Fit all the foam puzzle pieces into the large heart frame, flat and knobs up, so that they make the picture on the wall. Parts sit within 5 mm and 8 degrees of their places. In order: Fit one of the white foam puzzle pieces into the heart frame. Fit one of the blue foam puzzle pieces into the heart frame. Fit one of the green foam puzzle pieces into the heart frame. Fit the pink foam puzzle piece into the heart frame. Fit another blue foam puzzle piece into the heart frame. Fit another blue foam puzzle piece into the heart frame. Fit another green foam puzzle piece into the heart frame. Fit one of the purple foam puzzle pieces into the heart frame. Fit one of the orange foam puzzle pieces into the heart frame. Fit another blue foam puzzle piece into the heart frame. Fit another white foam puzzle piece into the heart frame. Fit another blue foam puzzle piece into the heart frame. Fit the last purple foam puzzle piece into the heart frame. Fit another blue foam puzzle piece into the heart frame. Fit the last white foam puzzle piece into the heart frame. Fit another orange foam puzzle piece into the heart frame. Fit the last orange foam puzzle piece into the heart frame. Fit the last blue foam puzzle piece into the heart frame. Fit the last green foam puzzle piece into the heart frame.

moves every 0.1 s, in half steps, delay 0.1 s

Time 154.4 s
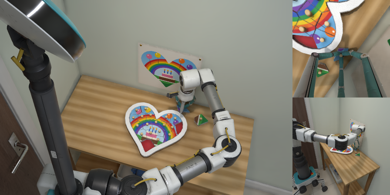C555 R553861486502599514528486595008t500490698i508504698m490506698e578788390

R493442478497524500500i490495496m510495496
R489452463497546500500
R487466450497566500500
R484480437498584501500
R484490427497596502500
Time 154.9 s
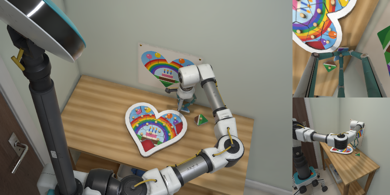C555 R552850481505599513550487586007t500489698i508504698m490506698e579784388

R483496422497602502500
R483498422497602502500
R484500429497594502500
R486502438497582502500e509498476
R489504453498562501500
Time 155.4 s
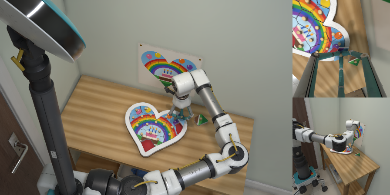C555 R549850464510599506595489530007t500489698i508504698m490506698e582784381

R491506469498542501500
R494508482498522501500
R497510492
R498506497i490496496m509494496
hold
